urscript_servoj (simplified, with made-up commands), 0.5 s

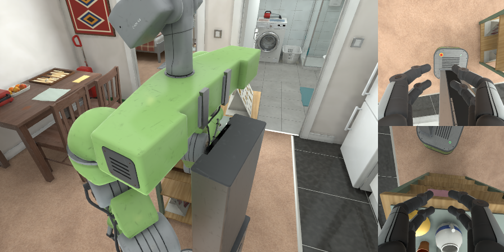R joints 75 -49 65 90 133 130 37, 149 -450 958, 1 -2 -100, 94 34 0, 28, tips 18 -22 147, 18 22 146, -18 22 146, -18 -21 146. L joints -22 -52 38 118 132 131 -116, 238 135 939, 0 0 -100, 0 -100 0, 40, tips 18 28 146, 18 -28 146, -18 -28 146, -18 28 146. Torso joints 841. Base. Camera -238 394 1794, 43 -69 -58, -85 -52 -2
right: servoj([1.3157, -0.8619, 1.1302, 1.5660, 2.3212, 2.2767, 0.6497])
right: rq_move(198)
right: set_thumb([0.018, -0.022, 0.147])
right: set_index([0.018, 0.022, 0.146])
right: set_middle([-0.018, 0.022, 0.146])
right: set_ring([-0.018, -0.021, 0.146])
left: servoj([-0.3796, -0.9063, 0.6690, 2.0541, 2.3097, 2.2888, -2.0240])
left: rq_move(174)
left: set_thumb([0.018, 0.028, 0.146])
left: set_index([0.018, -0.028, 0.146])
left: set_middle([-0.018, -0.028, 0.146])
left: set_ring([-0.018, 0.028, 0.146])
set_torso([0.841])
set_base([0.000, 0.000, 0.0000])

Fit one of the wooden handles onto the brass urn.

right: servoj([1.3179, -0.8611, 1.1305, 1.5647, 2.3217, 2.2767, 0.6477])
right: rq_move(196)
right: set_thumb([0.018, -0.023, 0.147])
right: set_index([0.018, 0.023, 0.147])
right: set_middle([-0.018, 0.023, 0.147])
right: set_ring([-0.018, -0.022, 0.146])
left: servoj([-0.3828, -0.9071, 0.6683, 2.0558, 2.3095, 2.2884, -2.0206])
left: set_index([0.018, -0.027, 0.146])
left: set_middle([-0.018, -0.027, 0.146])
left: set_ring([-0.018, 0.027, 0.146])
set_base([-0.040, -0.016, 0.0629])
